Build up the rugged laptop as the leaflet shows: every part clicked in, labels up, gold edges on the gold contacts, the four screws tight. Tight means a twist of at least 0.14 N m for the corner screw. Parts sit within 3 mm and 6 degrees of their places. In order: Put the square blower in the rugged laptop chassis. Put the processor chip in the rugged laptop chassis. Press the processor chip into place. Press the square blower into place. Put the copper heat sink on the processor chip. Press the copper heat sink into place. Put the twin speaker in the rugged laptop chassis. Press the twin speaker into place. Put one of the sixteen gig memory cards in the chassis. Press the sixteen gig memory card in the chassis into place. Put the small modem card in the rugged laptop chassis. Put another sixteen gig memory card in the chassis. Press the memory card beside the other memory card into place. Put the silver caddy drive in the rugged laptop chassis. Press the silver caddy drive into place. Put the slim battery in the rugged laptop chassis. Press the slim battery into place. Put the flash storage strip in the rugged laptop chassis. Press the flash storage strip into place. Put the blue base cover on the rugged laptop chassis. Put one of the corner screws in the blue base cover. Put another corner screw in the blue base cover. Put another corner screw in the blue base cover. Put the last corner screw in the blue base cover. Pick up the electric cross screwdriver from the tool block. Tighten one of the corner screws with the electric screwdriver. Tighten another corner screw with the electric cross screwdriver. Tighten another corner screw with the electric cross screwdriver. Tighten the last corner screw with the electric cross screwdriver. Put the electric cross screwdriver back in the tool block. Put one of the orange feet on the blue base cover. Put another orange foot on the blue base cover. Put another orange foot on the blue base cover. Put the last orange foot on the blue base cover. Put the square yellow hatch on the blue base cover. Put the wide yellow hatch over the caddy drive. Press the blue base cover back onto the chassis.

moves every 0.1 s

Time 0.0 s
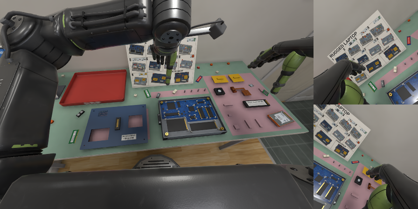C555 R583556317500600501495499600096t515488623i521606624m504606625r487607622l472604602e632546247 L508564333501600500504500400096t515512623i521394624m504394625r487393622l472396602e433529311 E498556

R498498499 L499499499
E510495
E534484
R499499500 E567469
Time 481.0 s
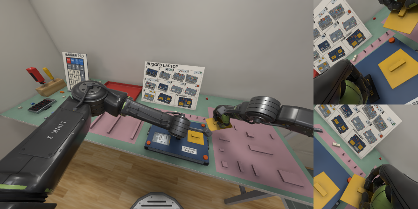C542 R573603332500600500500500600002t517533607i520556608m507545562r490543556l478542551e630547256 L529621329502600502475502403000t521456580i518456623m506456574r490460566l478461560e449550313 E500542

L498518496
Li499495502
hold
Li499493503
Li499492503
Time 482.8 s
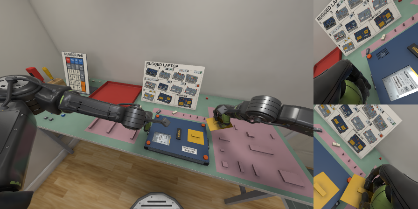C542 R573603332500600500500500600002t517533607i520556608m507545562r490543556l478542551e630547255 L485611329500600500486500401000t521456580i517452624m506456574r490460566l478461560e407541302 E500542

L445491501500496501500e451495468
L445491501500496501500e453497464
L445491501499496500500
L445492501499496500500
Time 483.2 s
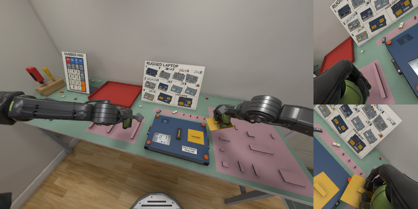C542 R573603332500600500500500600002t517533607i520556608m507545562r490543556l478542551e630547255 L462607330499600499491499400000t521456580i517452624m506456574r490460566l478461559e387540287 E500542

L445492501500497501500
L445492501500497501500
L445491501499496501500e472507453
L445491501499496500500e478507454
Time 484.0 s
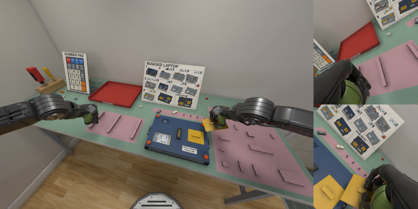C542 R566604331497600500501500600002t517533607i520556608m507545562r490543556l478542551e629546260 L424601332499600499500499400000t521456580i517452624m506456574r490460566l478461560e369546255 E500542

R460508496500504506500
R460508496500504505500
R459508495500503506500e483496533
R459507495500503506500e479497534
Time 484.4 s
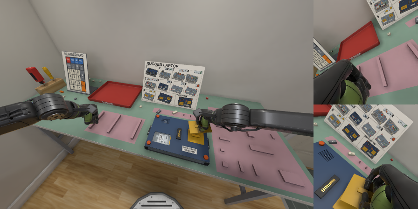C542 R548608329488599500507501600002t517533607i520556608m507545562r490543556l478542551e622545274 L424601332498600499500499400000t521456580i517452624m506456574r490460566l478461559e369546255 E500542

R460507495500504506500e477500534
R460507495501504506500
R460508495501503506500t502504497i500494496
R460508495501503506500
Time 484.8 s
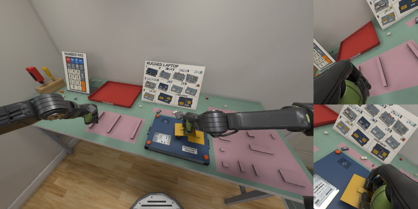C542 R530612327479598501512502599002t517533607i520556608m507545562r490543556l478542551e612546289 L424601332498600499500499400000t521456580i517452624m506456574r490460566l478461559e369546255 E500542

R461508495501504506500
R461508495501504506500
R461508495501503506500
R463512495501503505500e466514524
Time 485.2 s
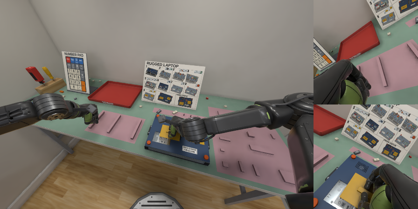C542 R512615325470595503517502599002t519533607i519555607m507545562r490543556l478542551e598551301 L424601332498600499500499400000t521456580i517452624m506456574r490460566l478461559e369546255 E500542

R469514495501503505500e468514518
R482510496e482511509 Le501499501
R495503498
R501498499500500501500
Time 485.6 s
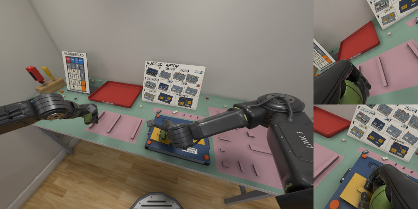C542 R503620324466594504520502598002t519533607i519555607m507545562r490543556l478542551e589556306 L424601332499600499500499400000t521456580i517452624m506456574r490460566l478461559e369546255 E500542

hold
hold
Rt499504496i501495497
R501499500
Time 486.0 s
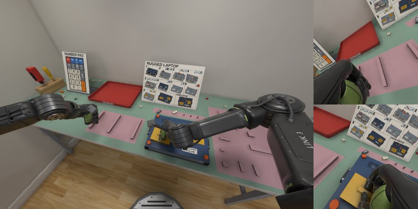C542 R503620324466594504520503598002t519533607i519556607m507545562r490543556l478542551e589556305 L424601331499600499500499400000t521456580i517452624m506456574r490460566l478461559e369546255 E500542

R502499500 L502498499
hold
hold
hold
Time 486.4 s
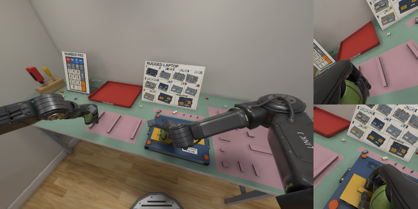C542 R503620324466594504519503598002t519534606i519556608m507545562r490543556l478542551e590556305 L424601331499600499500499400000t521456580i517452624m506456574r490460566l478461559e369546255 E500542

R501504499
R502508499500501500500
R502510499
R502509499
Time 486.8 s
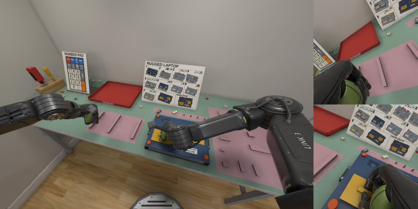C542 R504623324466594504520503598002t519534606i519556608m507545562r490543556l478542551e589558305 L424601331499600499500499400000t521456580i517452624m506456574r490460566l478461559e369546255 E500542

R501505499
hold
hold
R501499499
R501503498500501500500
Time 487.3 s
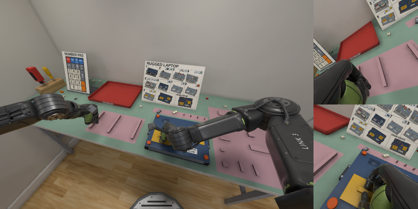C542 R504624324466594504520503598002t519534606i519556608m507545562r490543556l478542551e589559305 L424601331499600499500499400000t521456580i517452624m506456574r490460566l478461559e369546255 E500542

R501507498
R501509499
R501512499
R502513499
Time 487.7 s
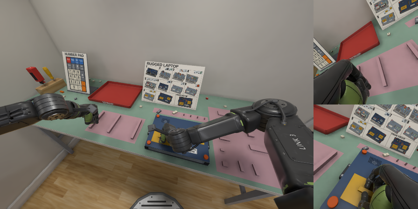C542 R504626324465594505521502598002t519534605i519557607m507545562r490543556l478542551e589561306 L424601332499600499500499400000t521456580i517452624m506456574r490460566l478461559e369546256 E500542

R502513500
R502513499
R502514499
hold
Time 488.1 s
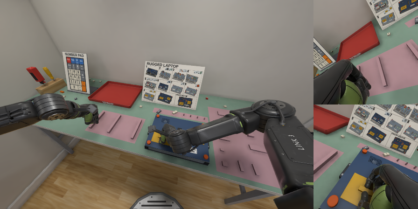C542 R504627324465594506521501598002t520534605i520557606m507545562r490543556l478542551e589562306 L424601332499600499500499400000t521456580i517452624m506456574r490460566l478461559e369546256 E500542

hold
R502510499t499503499i500495499 L499503499
R502507499t500501500i500498500 L499505497501499499500
R502503500t500499500i500501500 L499504497
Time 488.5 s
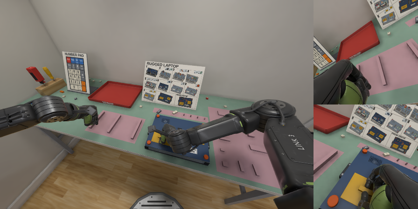C542 R504627324466594505521502598002t519534605i519558606m507545562r490543556l478542551e589561306 L424603330500600500501500400000t521456580i517452624m506456574r490460566l478461559e369547254 E500542

R502499500t500496500i500503500 L501501499
R502495500t500496501
R502490499t500499500i500501500
R505480499500499498500t499494501i499508501m500499503r500499502l500499501
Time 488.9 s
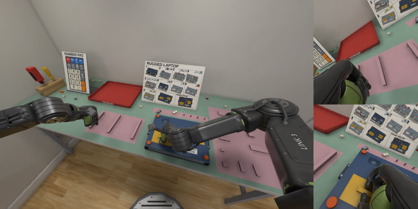C542 R504624323466594504521503598007t520531605i519560606m507545563r490543556l478542551e589560305 L424603330499600500501500400000t521456580i517452624m506456574r490460566l478461559e368547253 E500542

R512472501499497496500t497485504i497520505m500499506r500496504l501498505
R528474502499496495500t497482513i497527517r500499505l500499504
R543482503499496494500t498475517i498535516m500500506r500499503l501498504
R551486504499496493500t501471512i499526509m500500505r500501504l501499504
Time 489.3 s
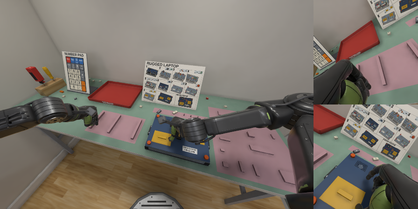C542 R518615325474597502516502599051t517506622i516598624m507544570r490541561l478539556e600551299 L424603330500600500501500400000t521456580i517452624m506456574r490460566l478461559e368547253 E500542

R552487505498495493500t500478505m500499505l501499504
R551487504498495493500t498489500r500501503e539485461
R550487504499495493500t498496499i500501500r500500502e534488460
R550488504500496493500l500500501e532493458
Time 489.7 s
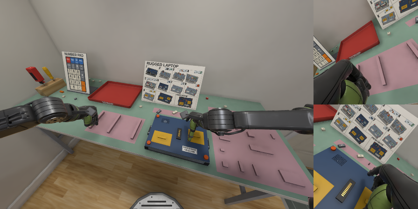C542 R541610328485599499509502600071t516489623i516606624m507543574r490541564l479539559e616545283 L424603330500600500501500400000t521456580i517452624m506456574r490460566l478461559e368547253 E500542

R551488504500496493500r500499501e527497458
R551488504499495493500r500499501
R551487504499495493500
R551488504500495493500
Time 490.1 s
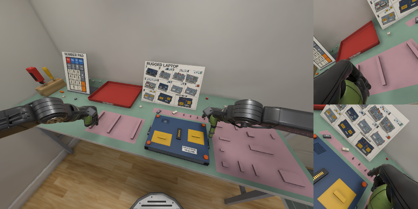C542 R563605330495600498503502600072t516488623i516606624m507543574r490540566l479539560e627545265 L424603330500600500501500400000t521456580i517452624m506456574r490460566l478461559e368547253 E500542

R547489504500496493500
R529493502
R510497500500499498500
hold
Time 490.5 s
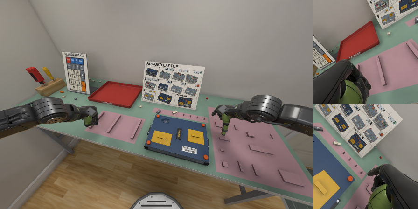C542 R574603331501600498500502600072t516488623i516606624m507543574r490540566l479539560e630548255 L424603330499600500501500400000t521456580i517452624m506456574r490460566l478461559e368547253 E500542

hold
R499499500
hold
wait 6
L499500499
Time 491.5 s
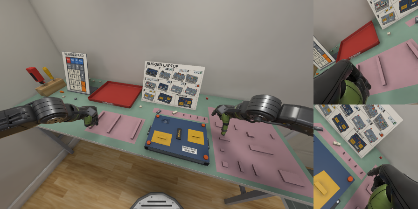C542 R574603331501600498500502600072t516488623i516606624m507543574r490540566l479539560e630547256 L424603330499600500501500400000t521456580i517452624m506456574r490460566l478461559e368547253 E500542

hold
R499500499
L500499500
hold
R500499500
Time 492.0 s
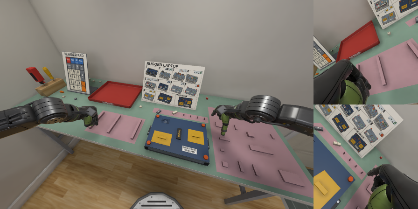C542 R573603331501600498500502600072t516488623i516606624m507543574r490540566l479539560e630548256 L423603330499600500501500400000t521456580i517452624m506456574r490460566l478461559e368547253 E500542

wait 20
Li500501500
Lt499500511i499490503m500500507r500500502
Lt497512533i500469504m499494525r500503516l501502509
Lt495539543i502453502m498470545r498483545l500496532
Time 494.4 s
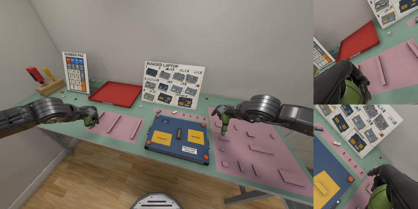C542 R573603332501600498500502600072t516488623i516606624m507543574r490540566l479539560e630547256 L423603330499600500501500400001t519460604i516433629m506455592r490463577l478464565e368547253 E500542

Lt495551530i503456497m498445542r497450552l496468547
Lt497543510i504471496m499450523r498435535l496435532
Lt499523498i503484496m500469505r500457511l496445511
Lm500485500r500480499l496471496
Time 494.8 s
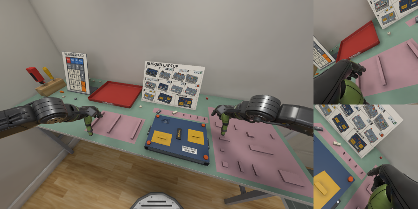C542 R573603332501600498500502600072t516488623i516606624m507543574r490540566l479539560e630547256 L423603330499600500501500400096t515510624i521396625m504399626r488402623l473404606e368547253 E500542

Lm500492500r500490498l499489495
Ll499493496
Lt500501500
hold
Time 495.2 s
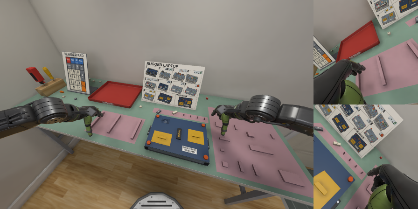C542 R573603332501600498500502600072t516488623i516606624m507543574r490540566l479539560e630547256 L423603330499600500501500400096t515512623i521394624m504393626r488393621l472396602e368547253 E500542

Ll500500501
Ll500502501
Ll500500501
hold
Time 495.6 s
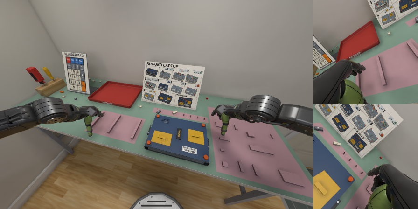C542 R573603332501600498500502600072t516488623i516606624m507543574r490540566l479539560e630547256 L423603330499600500501500400096t515512623i521394624m504393626r488393621l472397603e368547253 E500542

hold
hold
hold
hold
